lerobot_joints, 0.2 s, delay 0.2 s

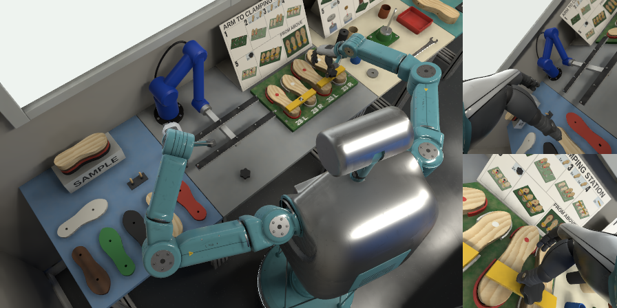R joints 99 45 -104 68 88 -42 15, 664 -312 88, -1 1 -100, 98 22 -1, 69, tips 25 -1 124, 21 82 125, 4 83 125. L joints 127 86 -78 121 91 -94 35, 399 391 331, 0 0 -100, -100 0 0, 96, tips 15 12 123, 21 -106 124, 4 -106 125. Torso joints 288. Base. Camera -196 484 1345, 44 -20 -88, -41 -91 0
{"right_j1.pos": 99.4, "right_j2.pos": 44.7, "right_j3.pos": -103.7, "right_j4.pos": 68.4, "right_j5.pos": 87.5, "right_j6.pos": -42.4, "right_j7.pos": 14.6, "right_grip.pos": 71, "right_thumb_x.pos": 25.0, "right_thumb_y.pos": -1.3, "right_thumb_z.pos": 123.8, "right_index_x.pos": 20.9, "right_index_y.pos": 82.1, "right_index_z.pos": 125.2, "right_middle_x.pos": 4.1, "right_middle_y.pos": 82.5, "right_middle_z.pos": 125.4, "left_j1.pos": 126.8, "left_j2.pos": 86.1, "left_j3.pos": -77.9, "left_j4.pos": 121.0, "left_j5.pos": 91.4, "left_j6.pos": -93.6, "left_j7.pos": 34.9, "left_grip.pos": 100, "left_thumb_x.pos": 15.2, "left_thumb_y.pos": 12.0, "left_thumb_z.pos": 123.1, "left_index_x.pos": 21.2, "left_index_y.pos": -105.7, "left_index_z.pos": 124.2, "left_middle_x.pos": 4.1, "left_middle_y.pos": -106.2, "left_middle_z.pos": 125.3, "t1.pos": 288.1, "forward.pos": 0.0, "left.pos": 0.0, "turn_left.pos": 0.0}

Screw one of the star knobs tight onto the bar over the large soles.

{"right_j1.pos": 97.4, "right_j2.pos": 49.5, "right_j3.pos": -100.0, "right_j4.pos": 67.9, "right_j5.pos": 94.0, "right_j6.pos": -43.1, "right_j7.pos": 0.2, "right_grip.pos": 56, "right_thumb_x.pos": 15.8, "right_thumb_y.pos": 13.7, "right_thumb_z.pos": 124.1, "right_index_x.pos": 20.7, "right_index_y.pos": 81.8, "right_index_z.pos": 125.2, "right_middle_x.pos": 4.2, "right_middle_y.pos": 82.6, "right_middle_z.pos": 125.4, "left_j1.pos": 126.9, "left_j2.pos": 86.1, "left_j3.pos": -77.7, "left_j4.pos": 121.3, "left_j5.pos": 91.6, "left_j6.pos": -93.8, "left_j7.pos": 35.1, "left_grip.pos": 100, "left_thumb_x.pos": 15.2, "left_thumb_y.pos": 12.0, "left_thumb_z.pos": 123.1, "left_index_x.pos": 21.2, "left_index_y.pos": -105.7, "left_index_z.pos": 124.2, "left_middle_x.pos": 4.1, "left_middle_y.pos": -106.2, "left_middle_z.pos": 125.3, "t1.pos": 288.0, "forward.pos": 0.5, "left.pos": -0.1, "turn_left.pos": 0.0}
